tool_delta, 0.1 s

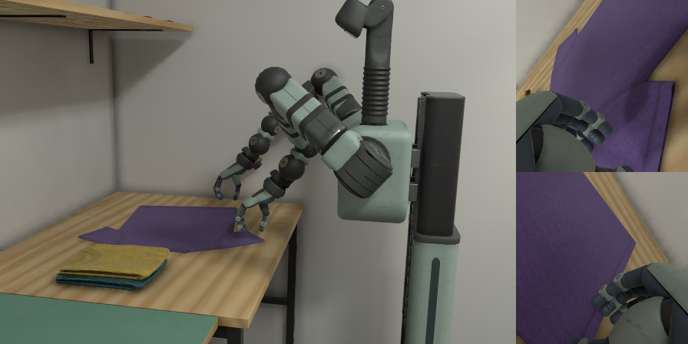R -90 446 1766, -1 100 0, -100 -1 3, 34, tips 12 16 105, 18 62 105, 4 63 105, -10 63 102. L -6 455 1469, -3 100 1, 100 3 -7, 34, tips 13 -16 104, 17 -63 105, 4 -63 105, -10 -63 102. Base. Camera 497, 0 20 98, 100 -2 0

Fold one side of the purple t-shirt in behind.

R499500501500500500500t500500500i500500500m500500500r500500500 L501500501500500500501t500500500i500500500m500500500r500500500 B500500500
